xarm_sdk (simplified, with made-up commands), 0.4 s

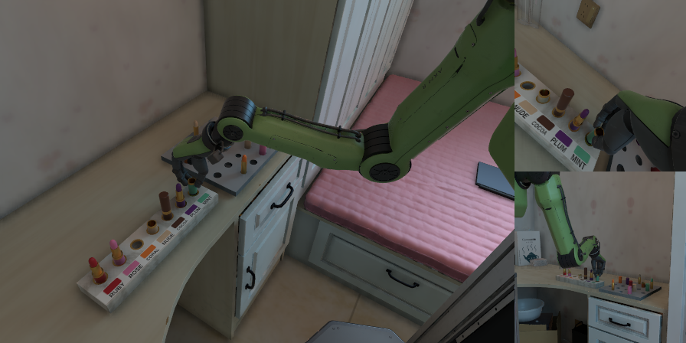R 552 -253 70, 0 0 -100, 96 -29 0, 13, tips 15 33 124, 24 60 125, 6 60 125, -10 43 55. Camera 370 276 601, 5 -74 -67, -99 -12 6
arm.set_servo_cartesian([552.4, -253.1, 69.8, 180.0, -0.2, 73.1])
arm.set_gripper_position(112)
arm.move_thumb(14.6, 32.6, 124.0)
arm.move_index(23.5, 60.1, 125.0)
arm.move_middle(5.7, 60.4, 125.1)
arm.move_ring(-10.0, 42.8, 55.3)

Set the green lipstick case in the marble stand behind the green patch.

arm.set_servo_cartesian([551.4, -252.9, 55.7, 180.0, -0.2, 73.6])
arm.set_gripper_position(0)
arm.move_thumb(14.9, 40.7, 122.0)
arm.move_index(22.9, 56.9, 124.0)
arm.move_middle(5.5, 55.6, 123.4)
arm.move_ring(-10.0, 42.0, 55.8)
